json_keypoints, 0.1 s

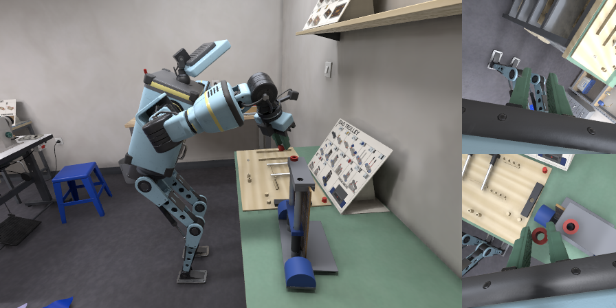R 494 -544 1117, 35 32 -88, 61 -79 -5, 22. L 292 457 935, 20 -55 -81, 29 -76 58, 23. Base. Camera 337 -1248 1403, -1 91 -40, 100 -2 -7
{"right": {"points": [452.1, -583.1, 1222.3, 481.3, -527.7, 1117.8, 507.0, -561.1, 1115.8]}, "left": {"points": [267.4, 522.6, 1032.0, 298.0, 440.6, 947.1, 285.4, 473.4, 921.9]}, "base": [0.0, 0.0, 0.000]}

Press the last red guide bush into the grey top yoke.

{"right": {"points": [457.9, -626.6, 1234.1, 497.9, -588.7, 1127.1, 507.8, -606.1, 1126.5]}, "left": {"points": [267.6, 522.6, 1031.8, 298.2, 440.6, 946.9, 285.6, 473.4, 921.6]}}
